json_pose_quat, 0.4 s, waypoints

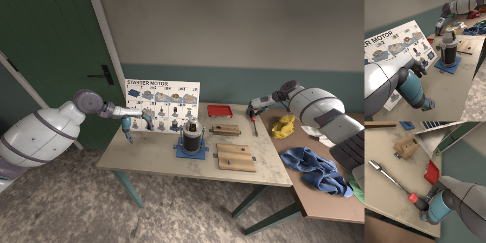R 949 -403 25, 33 -5 -94, 12 99 -1, 14, tips 22 34 153, 23 83 155, 9 54 82. L 618 244 126, -18 -25 -95, -81 58 0, 84, tips 22 -6 153, 34 -110 155, 9 -110 154. Base. Camera 206 8 610, 72 7 -69, 9 -100 0
{"right": {"position": [0.949, -0.403, 0.025], "rotation": [0.169, 0.059, 0.984, -0.017], "gripper": 0.014, "thumb": [0.022, 0.034, 0.153], "index": [0.023, 0.083, 0.155], "middle": [0.009, 0.054, 0.082]}, "left": {"position": [0.618, 0.244, 0.126], "rotation": [0.139, 0.451, -0.879, 0.071], "gripper": 0.084, "thumb": [0.022, -0.006, 0.153], "index": [0.034, -0.110, 0.155], "middle": [0.009, -0.110, 0.154]}, "base": [0.000, 0.000, 0.000]}

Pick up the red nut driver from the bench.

{"right": {"position": [0.949, -0.403, 0.032], "rotation": [0.167, 0.059, 0.984, -0.017], "gripper": 0.000, "thumb": [0.022, 0.041, 0.151], "index": [0.024, 0.075, 0.153], "middle": [0.009, 0.056, 0.078]}, "left": {"gripper": 0.085, "thumb": [0.022, -0.005, 0.153], "middle": [0.009, -0.111, 0.154]}}
